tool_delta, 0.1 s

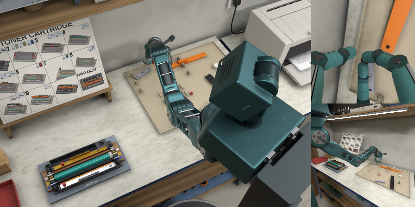R 21 1187 1134, -5 93 36, 12 36 -93, 14, tips 0 -21 152, 6 4 150, -15 8 152. Base. Camera 1252, 2 80 60, 100 -3 0

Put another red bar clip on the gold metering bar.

R507526489500503508496t500500500i498499499m503498499 B500500500
